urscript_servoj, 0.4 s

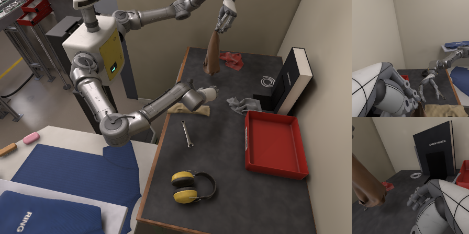R joints 67 63 -63 108 104 -30 46, 659 -77 1058, -29 74 -61, 93 36 -1, 59, tips 12 13 134, 25 89 136, 7 88 135, -11 89 131. L joints 79 49 -25 74 116 -89 -2, 681 150 1282, -31 -42 -85, -49 84 -24, 0, tips 18 -45 134, 28 -52 135, 6 -53 136, -11 -52 132. Torso joints 716. Base. Camera 687 -881 1820, -14 61 -78, 98 22 -1
servoj([1.1710, 1.0924, -1.1014, 1.8797, 1.8108, -0.5307, 0.7961]) # right
rq_move(109) # right
set_thumb([0.012, 0.013, 0.134]) # right
set_index([0.025, 0.089, 0.136]) # right
set_middle([0.007, 0.088, 0.135]) # right
set_ring([-0.011, 0.089, 0.131]) # right
servoj([1.3723, 0.8499, -0.4290, 1.2938, 2.0266, -1.5553, -0.0401]) # left
rq_move(255) # left
set_thumb([0.018, -0.045, 0.134]) # left
set_index([0.028, -0.052, 0.135]) # left
set_middle([0.006, -0.053, 0.136]) # left
set_ring([-0.011, -0.052, 0.132]) # left
set_torso([0.716])
set_base([0.000, 0.000, 0.0000])

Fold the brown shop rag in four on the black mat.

servoj([1.0655, 1.0665, -0.9794, 1.8322, 1.9974, -0.5501, 0.6391]) # right
rq_move(108) # right
set_thumb([0.013, 0.013, 0.134]) # right
servoj([1.4024, 0.7952, -0.4048, 1.2419, 2.0986, -1.6842, -0.1702]) # left
set_thumb([0.020, -0.069, 0.124]) # left
set_index([0.021, -0.039, 0.130]) # left
set_middle([0.006, -0.044, 0.132]) # left
